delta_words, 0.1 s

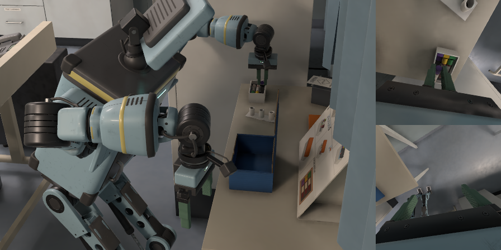R -11 782 962, 0 100 0, -40 0 -92, 110. L 259 1001 2002, 2 99 13, -98 0 18, 14. Base. Camera 1085, -2 51 86, 100 4 0

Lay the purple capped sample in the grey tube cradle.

R right 0 L down 4 away 1 tipnear 1 close 1 B500500500
